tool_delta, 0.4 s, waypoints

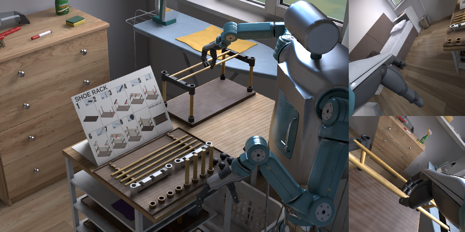R 164 1160 2361, -3 100 -2, -65 0 76, 17, tips 14 29 124, 23 61 125, 6 62 125. L 137 1128 1335, 0 100 0, 98 0 17, 96, tips 15 12 123, 21 -106 124, 4 -106 125. Base. Camera 1362, 0 52 85, 100 0 0

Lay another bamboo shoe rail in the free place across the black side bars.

R537491468500500500503t501500500i500503500m500502500 L500500500 B500500500
